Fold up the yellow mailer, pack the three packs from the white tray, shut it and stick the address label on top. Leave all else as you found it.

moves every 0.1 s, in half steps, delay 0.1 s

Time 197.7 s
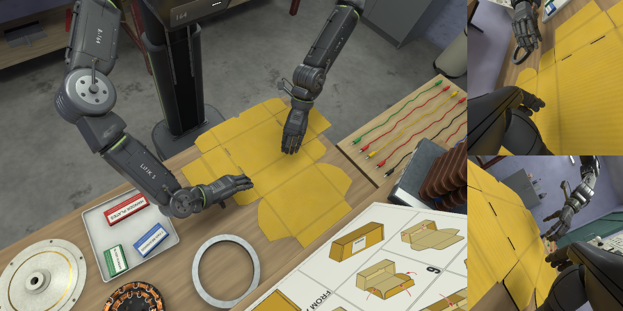C561 R513682316551586500564462567081t513490603i518589604m503590605r489590602l476588586e434607337 L556679363517598501545492589081t513511603i517412605m503410605r489410602l476412586e589592438

L429502502485574506500
L454500501
L477498501494524505500
hold
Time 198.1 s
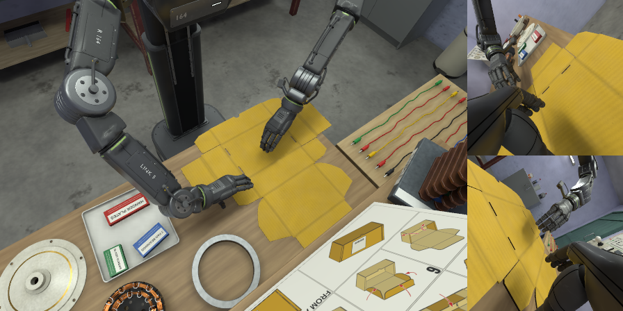C561 R513683316551586500564462567081t513490603i518589604m503590605r489590602l476588586e434607337 L544679363512599488577499564081t513511603i517412605m503410605r489410602l476412586e588596437

hold
L498500503500500500500
hold
hold
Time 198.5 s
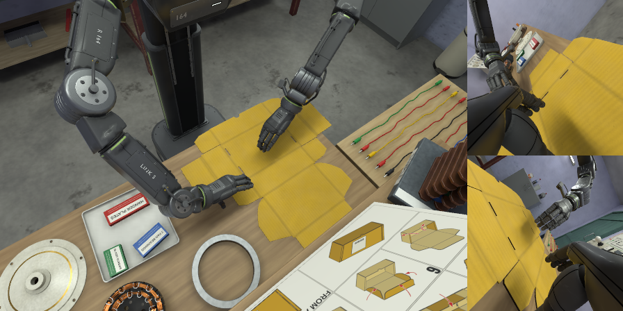C561 R513683316551586500564462567081t513490603i518589604m503590605r489590602l476588586e434607337 L543679363510599486580500560081t513511603i517412605m503410605r489410602l476412586e588598437

hold
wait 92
Lm500502500
Li499499499m500517499r500509501l500502501
Li497499499m500537488r500536496l502520506
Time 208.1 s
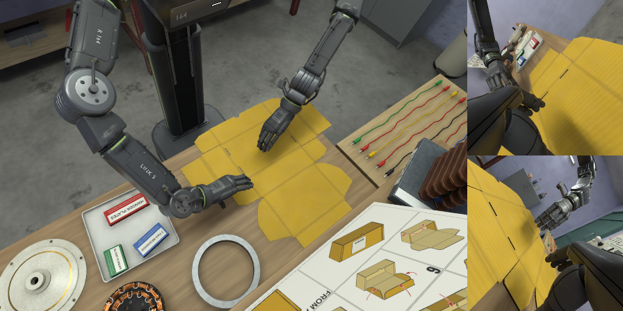C561 R513683316551586500564462567081t513490603i518589604m503590605r489590602l476588586e434607337 L543679363510599486579500561081t513511603i517412605m503410605r489410602l476412586e588597437

Li496499499m501547469r502554473l505545497
Lm502537463r502546457l506552474
Li498497499m502518472r502522461l504535460
Lm501505487r501504479
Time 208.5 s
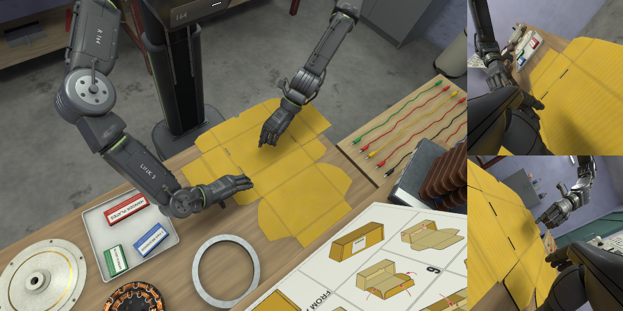C561 R513683316551586500564462567081t513490603i518589604m503590605r489590602l476588586e434607337 L543679363510599486579500561062t513511603i514415605m504459579r491463580l480455584e588597437

Lm500502494l500501486
Lm500500496r500500498l501500498
Lr500500496l500500498
Lr500499497
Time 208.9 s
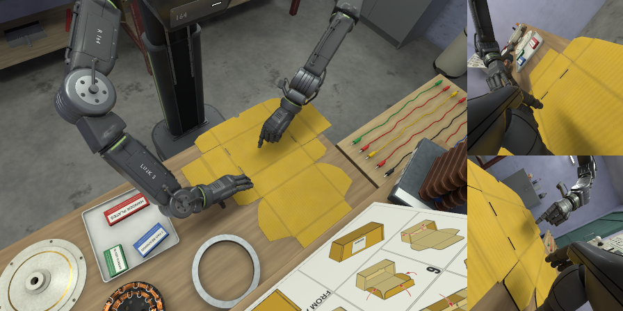C561 R513683316551586500564462567081t513490603i518589604m503590605r489590602l476588586e434607337 L543679363510599486579500561060t513511603i513412604m505464564r492467559l482468552e588597437

Rm500498500 Lr500500498
Ri498500500m500484499r500491501l500498501
Ri497500500m500463488r500464495l502480506
Ri496500500m501453468r502446473l505455497
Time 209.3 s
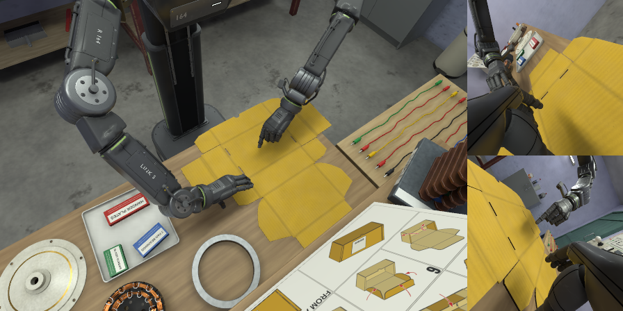C561 R513683316551586500564462567081t513490603i517589604m503586605r490589602l476587586e434607337 L543679363510599486579500561061t513511603i513411604m505463563r492466556l482468551e588597437

Ri497500500m502463463r502455456l506448474
Ri498500500m502482472r502478459l504465460
Rm501495487
Rm500498494l500499486
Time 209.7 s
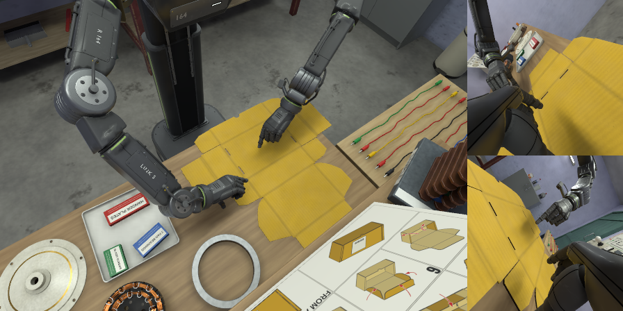C561 R513683316551586500564462567061t513490603i513589604m505537570r491534564l482533566e434607337 L543679363510599486579500561061t513511603i513411604m505463563r492467556l482468550e588597437

Rt500502501i500499500m500500496r500500498l500501495 Lt500498501i500501500
R504502505t500509500i500494502r500500499 L504508505t500491500i500506501
R508510509500502500500t500513496i499489497 L511524508500502500500t500487496i500510497
R513518512500504500500t500512494i499485491 L517536510t500485490i500514490
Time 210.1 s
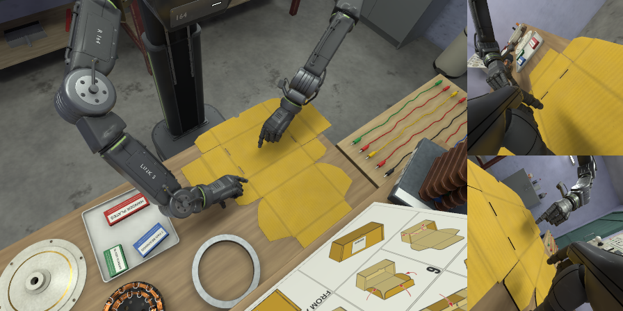C561 R513683316551586500564462567058t512491604i513587604m505536563r491534556l482533551e434607337 L543680363510599486579500561057t513508604i513414604m505463563r492467556l482468550e588598437

R515522514i500488488 L520542510500504500500t501487492i500512494r500500499
R513518512i500498494 L516540509t501486499i501515498m500500498r500500498l501499498
R508508509500502500500i500499496 L511534506t500500498i500500497m500500499r500499500l501500500
Rt498495491 L505530504t499497498i500503499r500499500l500500499
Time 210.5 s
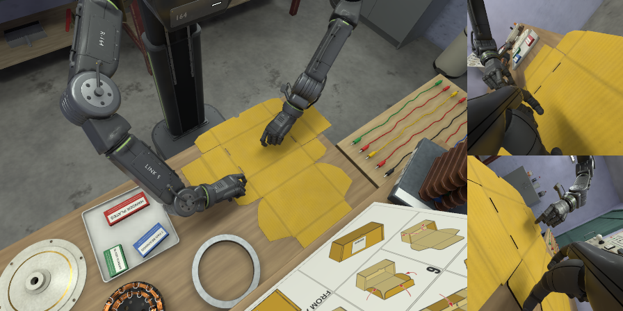C561 R516686318551586499565462566032t514510605i513571595m505537563r491534556l482533550e435610338 L546686364510599487580500559031t513491597i513430598m505463562r492466555l482467550e588603439

L500528503t500488494i501511496m500500498r500499498l500500499
Rt499501492 L499526502t499502497i499498497m500500501r500500501l500500501
Rt500504499i500495499m500500499r500500499 L499526502t500499501i500502498m499500500r500501500l501500500
Rt500501498i500501500r500500499 L499518502t500508497i499493496m500500502r500500501l500500501
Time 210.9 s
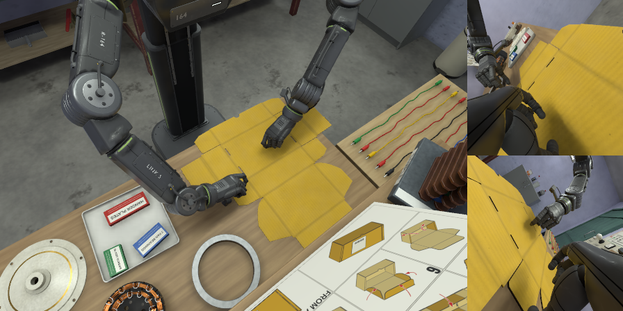C561 R516686318551586499566462565036t512506596i512571593m505537563r491534556l482533550e436610338 L547691364510599487581500559019t513482594i514439595m505463561r492466554l482467549e588607439

Rt500501498i500501500r501500500 L499512504t500505499i499495499
Rr500500501 Lt500505498
hold
Li500499500
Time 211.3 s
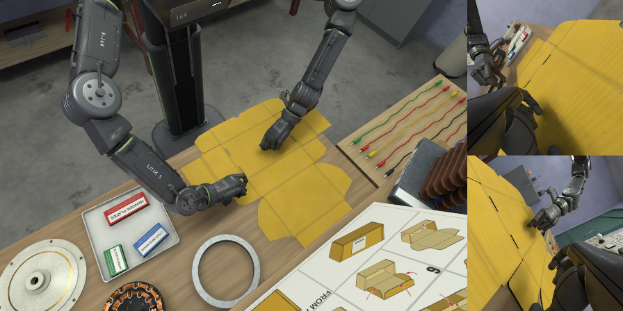C561 R516686318551586499566462565034t512508593i512571593m505537562r492534555l482533550e436610338 L547694364510599486581500559032t513491593i512430593m505463563r492466555l482467550e587609439

L499498502
L499500502
L499504502
L499510502r500501500
L499514502
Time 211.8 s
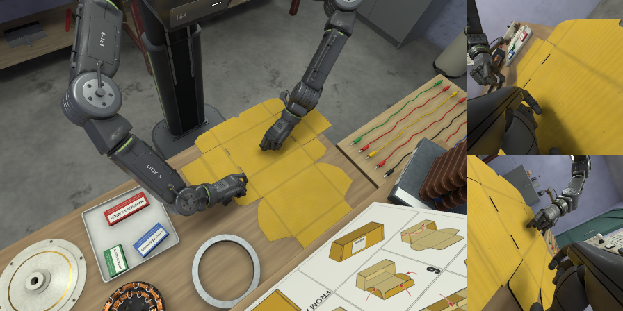C561 R516686318551586499566462565034t512508592i512571593m505537562r492534556l482533550e436610338 L547694364510599486581500559034t513493592i512429593m505463563r492466555l482467550e587609439

L499516502
L499518504
L499522504i500499501
L499522504t501500501
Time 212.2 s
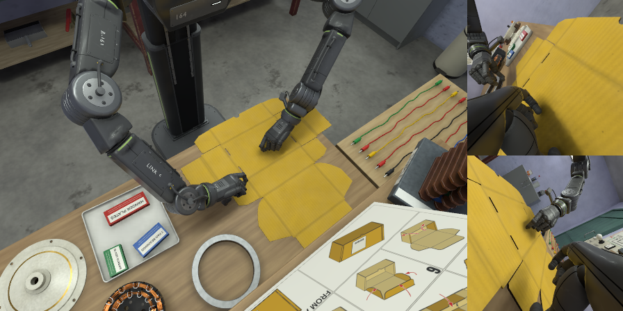C561 R516686319551586499566462565034t512508592i512571593m505537562r492534556l482533550e436610338 L547695364510599486581500559034t512493592i512429592m505463563r492467555l482467550e587610439

L499524504
hold
hold
R501504498 Lt502500502
R502520501 L498524503i501500503
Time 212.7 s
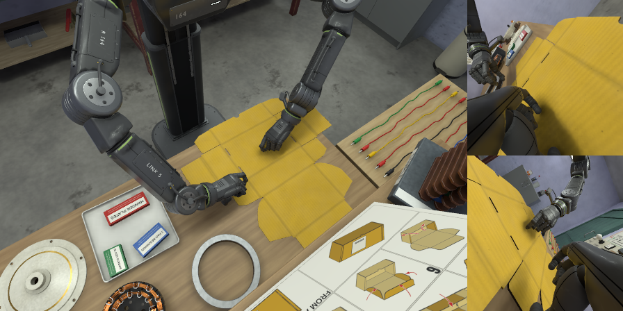C561 R516686319551586499566462565034t512508592i512571593m505537562r492534556l482533550e436610338 L547695364510599486580500559034t512492591i512429592m505463563r492467555l482467550e587611439

R505536504 L498526503
R508538506
R511528508 Lt502500502
R517514510 L499524504i501499503
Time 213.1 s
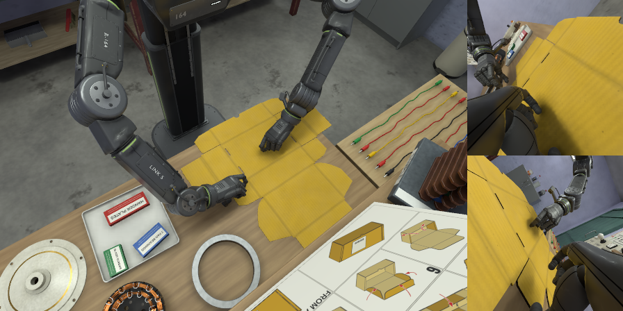C561 R517690319551586499566462565034t512508592i512571593m505537562r492534556l482533550e438614339 L547695364510598486580500559034t513493592i512429592m505463563r492467555l482467550e587611439

R519508512
R517502510 Lt503500503i501499504
hold
R508496503t501500501 Li501498504
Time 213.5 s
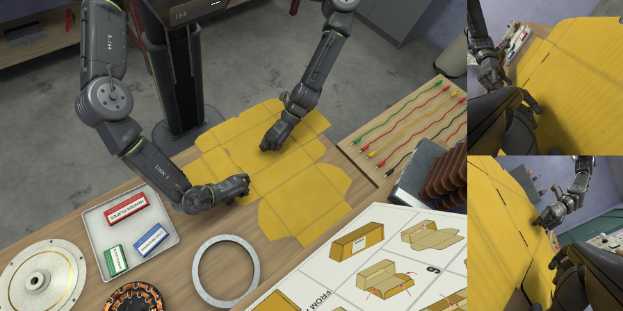C561 R519692321551586498566462565034t512507592i512571593m505537562r492534556l482533550e440615340 L547695364510598486581500559034t513493592i513429592m505463563r492467555l482467550e587611439

R506494502500500500500 Lt502499503
R506488502
R505482504 Li501496503
R506476505t499502499
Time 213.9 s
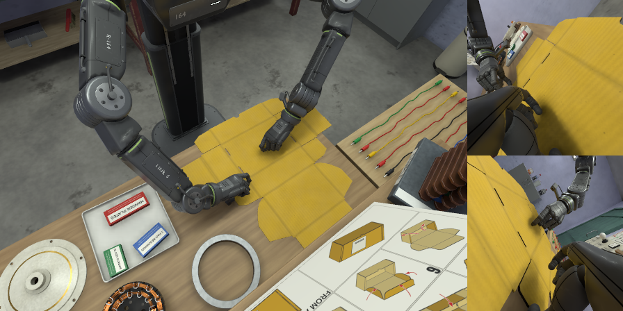C561 R519691321551586498566463565036t514506593i512571593m505537562r492534556l482533550e440614339 L546695364510599486581500559034t513493592i513430593m505463563r492467555l482467550e587611439

R506470505 Lt502498502
R509466504 Li501496503
R511462506
R516462509
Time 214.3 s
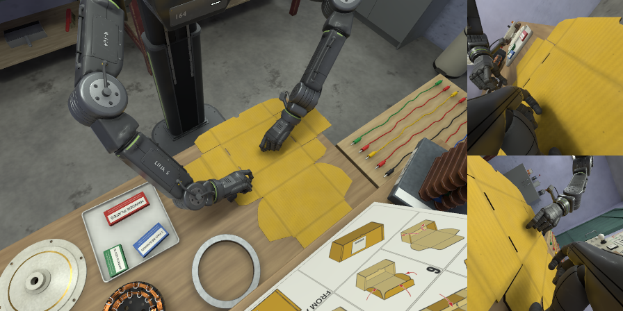C561 R521687322551586498566463565034t513508592i512571593m505537562r492534556l482533550e438611338 L547695364510598486581501559034t513493592i513430593m505463563r492467555l482467550e587611439

R519464512 Li501496503
R520468513 Li500495503
R518472513
R506472505
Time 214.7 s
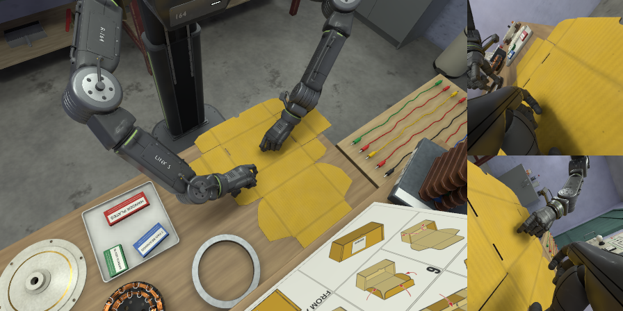C561 R523681324550586498566463565034t513508592i512571593m505537562r492534556l482533550e438607337 L547695364510598486581501559034t513493592i513429593m505463563r492467555l482467550e587611439

R489480492 Lt503499503
R469514477
R458550469
R466572475 Lt504499503
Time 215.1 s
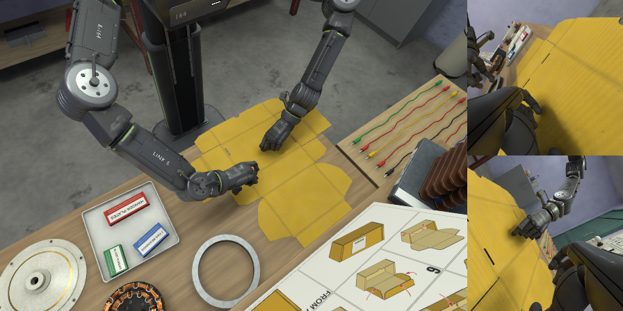C561 R522678323551586498566463565034t513508592i512571593m505537562r492534556l482533550e436605337 L547695364510598486581501559034t513492592i512429593m505463563r492467555l482467550e587611439

R484570488
R510548507 Li501494503
R528522519499502502500
R541490525499508502500
